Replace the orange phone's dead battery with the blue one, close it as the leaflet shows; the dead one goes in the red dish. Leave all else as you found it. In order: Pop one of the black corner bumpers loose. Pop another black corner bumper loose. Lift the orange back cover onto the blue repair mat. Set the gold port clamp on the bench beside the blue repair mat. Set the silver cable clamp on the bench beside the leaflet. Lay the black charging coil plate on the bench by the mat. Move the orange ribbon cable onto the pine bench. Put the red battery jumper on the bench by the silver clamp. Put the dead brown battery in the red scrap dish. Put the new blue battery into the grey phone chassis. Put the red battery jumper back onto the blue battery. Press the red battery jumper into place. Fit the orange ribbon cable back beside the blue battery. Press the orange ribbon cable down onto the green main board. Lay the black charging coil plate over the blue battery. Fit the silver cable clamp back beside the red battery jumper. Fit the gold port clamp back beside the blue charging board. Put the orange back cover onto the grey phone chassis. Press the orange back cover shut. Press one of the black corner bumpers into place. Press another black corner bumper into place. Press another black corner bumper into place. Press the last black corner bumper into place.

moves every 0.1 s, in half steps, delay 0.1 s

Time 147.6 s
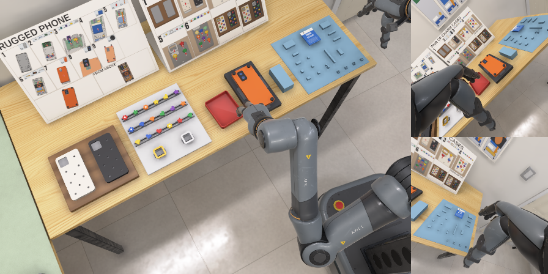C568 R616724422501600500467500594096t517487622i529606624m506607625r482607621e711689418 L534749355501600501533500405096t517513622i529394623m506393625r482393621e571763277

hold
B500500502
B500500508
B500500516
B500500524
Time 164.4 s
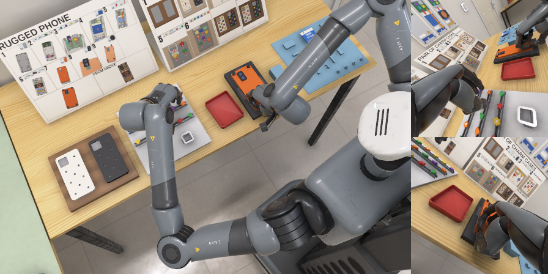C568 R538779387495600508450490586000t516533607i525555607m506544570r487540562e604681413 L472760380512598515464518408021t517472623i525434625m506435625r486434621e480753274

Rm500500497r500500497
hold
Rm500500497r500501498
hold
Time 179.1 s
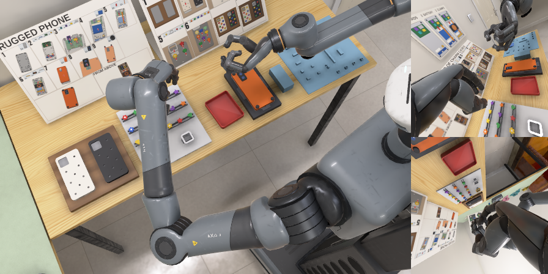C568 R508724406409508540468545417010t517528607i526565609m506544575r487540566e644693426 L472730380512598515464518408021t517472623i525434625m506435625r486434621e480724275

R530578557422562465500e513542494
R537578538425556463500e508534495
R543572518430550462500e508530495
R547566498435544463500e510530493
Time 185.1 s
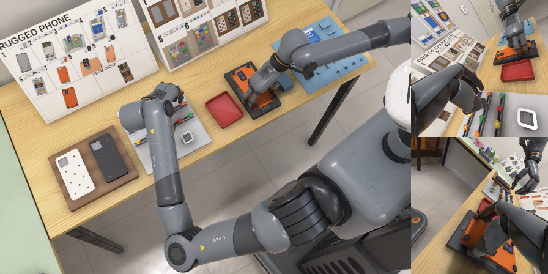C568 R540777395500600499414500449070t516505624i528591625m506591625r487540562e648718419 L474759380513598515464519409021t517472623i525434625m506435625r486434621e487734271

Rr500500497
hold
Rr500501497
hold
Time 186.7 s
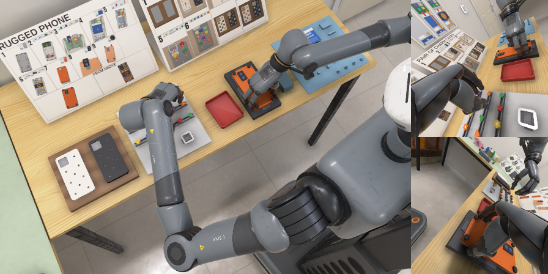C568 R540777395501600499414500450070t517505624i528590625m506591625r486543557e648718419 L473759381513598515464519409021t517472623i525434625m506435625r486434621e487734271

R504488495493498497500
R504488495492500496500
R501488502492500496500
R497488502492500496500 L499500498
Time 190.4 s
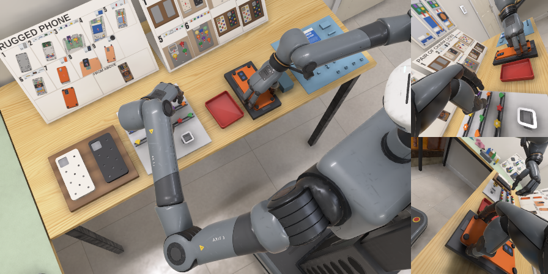C568 R541777396500600500417500444070t520505624i528591625m506591625r486543557e647716420 L473759380513598515463519409021t517472623i525434625m506435625r486434621e487734271

R509500503i498478499m499480497 L501500502
Rt499538493
R505500497499510498500t498537494
R501500494499522498500t497534495i498480500m500481497
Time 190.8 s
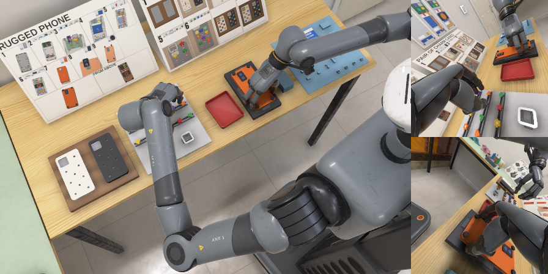C568 R541777396500600499418500443069t520506624i528592625m506591625r486543557e647716420 L473759380513598515463519409021t517472623i525434625m506435625r486434621e487734271

R502500492500516500500t498531496m500483498
R503500491t501532496i499481500m500482498
R503500493498500497500t504536495i499480499m500480497 L500500500
R501496494495500496500t505538494i499479499m500479497 L499500498
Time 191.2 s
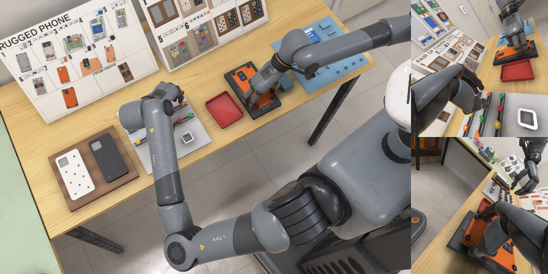C568 R541777395500600499413500450070t515505624i528591625m506592625r486543557e648717420 L474759381513598515463519409021t517472623i525434625m506435625r486434621e487734271

R501492494493498497500t506539494 L501498497
R501492494492498496500
R501490494492500496500
R501490494492500496500
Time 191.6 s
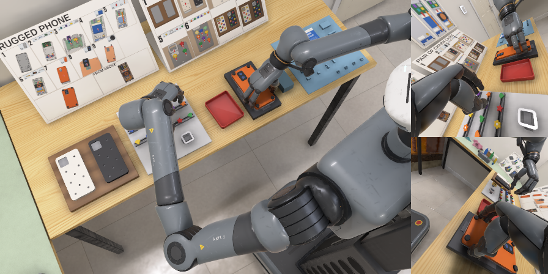C568 R541776395503600495414500450070t515505624i528591625m506591625r486543557e647716420 L473759381513598515463519409021t517472623i525434625m506435625r486434621e487734271

R502488496491498494500
R502486496491498494500
R501492494492500496500
R503496493496500498500
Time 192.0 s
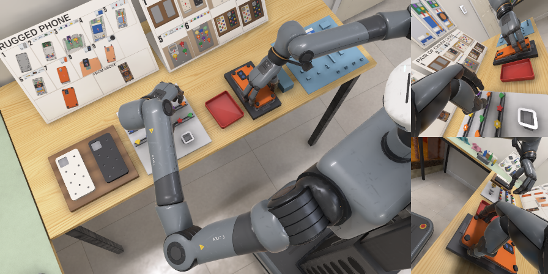C568 R540773395506599489414500450070t515505624i528591625m506591625r486543557e646715421 L473759381513598515463519409021t517472623i525434625m506435625r486434621e487734271

hold
hold
hold
R503506493504498502500
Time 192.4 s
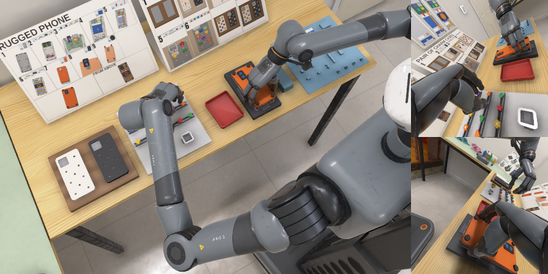C568 R540773395507599489413500450070t515505624i528591625m506591625r486543557e646715421 L473759381513598515463519409021t517472623i525434625m506435625r486434621e487734271

R503512493509498506500
R501512494511500505500t506539493
R501510497511500505500
R501506497509500506500
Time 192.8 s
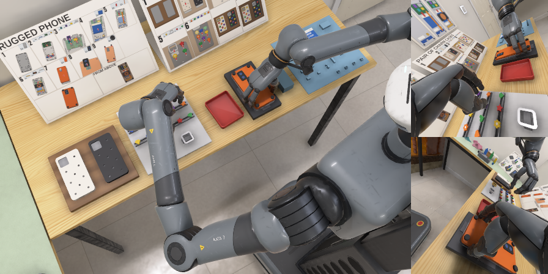C568 R540776395503600496414500449070t517505624i528591625m506591625r486543557e647716420 L473759380513598515463519409021t517472623i525434625m506435625r486434621e487734271

R502500499506500506500
R502498499505500504500t505538494m499480497
R502496496508500504500t504536495i498481500m499481498
R502496496508500504500t504535496m499482498
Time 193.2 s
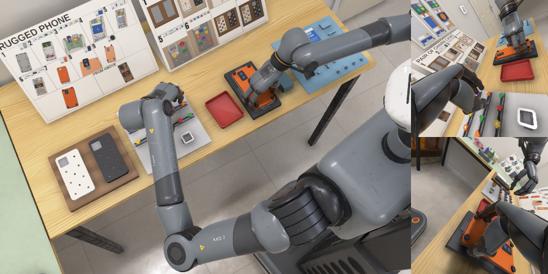C568 R540776395499600501414500449070t518505624i528591625m506591625r486543557e649716420 L473759380513598515463519409021t517472623i525434625m506435625r486434621e487734271

R501496497t503534496i499482500m499483498
R501492497t503535495m499482497
R501488497t504538494i499480499m499481497
R502486499499500498500t504539494i498479499m499480497
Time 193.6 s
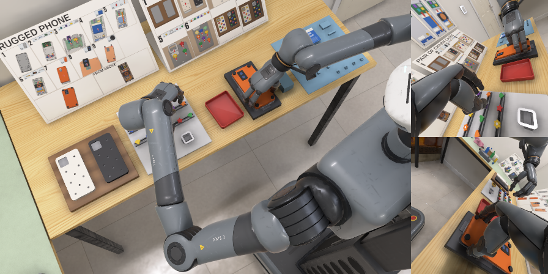C568 R540774395498600503414500449070t517505624i528591625m506591625r486543557e649716420 L473759381513598515463519409021t517472623i525434625m506435625r486434621e487734271

R500486500496500498500
R500490500
hold
hold
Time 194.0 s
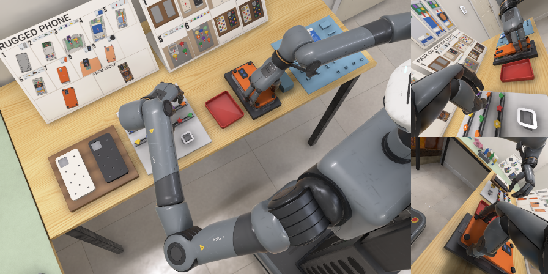C568 R541772395499600501414500449070t518505624i528591625m506591625r486543557e649715420 L473759380513598515463519409021t517472623i525434625m506435625r486434621e487734271

R500500500
R506500501
R536500515
R570498530
R586498537t502539494i499480499e577442486
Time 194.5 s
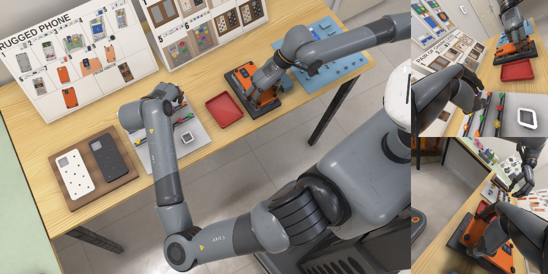C568 R546772397499600501414500449070t518505624i528591625m506591625r486543557e657711419 L473759380513598515463519409021t517472623i525434625m506435625r486434621e487734271

R585500535497502499500
R570504530
R553510523
R529516512
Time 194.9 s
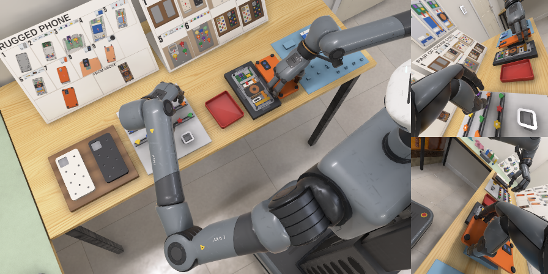C568 R563773404499600500413499450070t517505624i528590625m506591625r486543557e670700415 L474759380513598515463519409021t517472623i525434625m506435625r486434621e487734271

R509520503t503537495i499481500m500481497
R500518500
R500514500
Rt503539494i499479499m500480497
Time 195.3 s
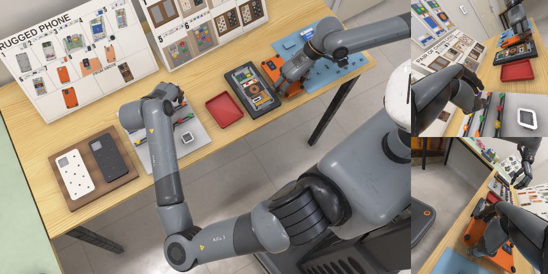C568 R565777405499600500413499450070t517505624i528591625m506591625r486543557e670701415 L473759380513598515463519409021t517472623i525434625m506435625r486434621e487734271

R500502500
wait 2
Rt502530497i499485500m500485498
Rt500510500i500495500m500495500
Rt500499500i500501500m500501500
Rt500499500i500501500m500501500
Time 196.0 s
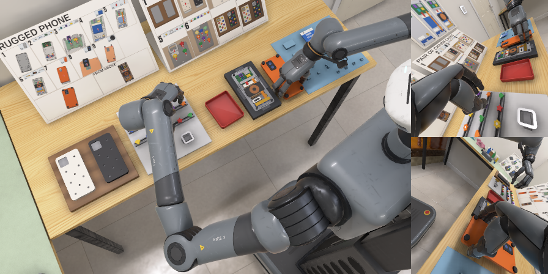C568 R565777405499600500413499450072t517503624i528591625m506592625r486543557e670701415 L473759380513598515463519409021t517472623i525434625m506435625r486434621e487734271

Rt500499500i500502500m500502500
Rt500499500i500502500m500502500
Rt500494500i501506500m500506500r500499502
Rt500492500i501507500m500507500r500499505
Ri500504500m500504500r500497506
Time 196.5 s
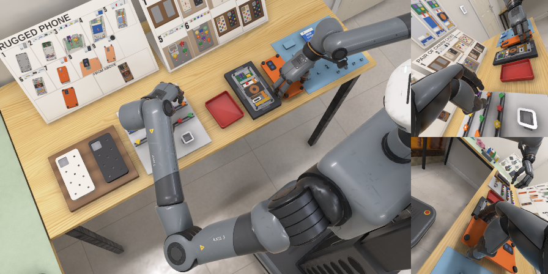C568 R565777405499600500413499450086t516496624i528598625m506598625r487542559e670701415 L473759380513598515463519409021t517472623i525434625m506435625r486434621e487734271

Rt500498500r500498506
Rr500499505
Rm500502499
Rr500500502
